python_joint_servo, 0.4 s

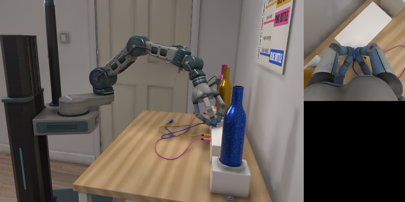R joints -28 57 43 68 25 37 151, 670 -317 94, 23 -51 -83, -89 24 -39, 15, tips 0 -16 155, 14 0 155, 0 18 156, -19 0 156. Torso joints 482. Base. Camera 298 -1216 409, 12 96 -24, 99 -12 2
arm.servo_j([-0.484, 0.993, 0.754, 1.192, 0.432, 0.652, 2.628])
arm.gripper.move(0.015)
arm.move_thumb(0.000, -0.016, 0.155)
arm.move_index(0.014, 0.000, 0.155)
arm.move_middle(0.000, 0.018, 0.156)
arm.move_ring(-0.019, 0.000, 0.156)
torso.move(0.482)
base.move(0.000, 0.000, 0.000)

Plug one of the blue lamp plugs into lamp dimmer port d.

arm.servo_j([-0.485, 0.996, 0.754, 1.195, 0.430, 0.649, 2.629])
arm.gripper.move(0.001)
arm.move_thumb(0.000, -0.017, 0.155)
arm.move_middle(0.000, 0.013, 0.154)
arm.move_ring(-0.015, 0.000, 0.155)
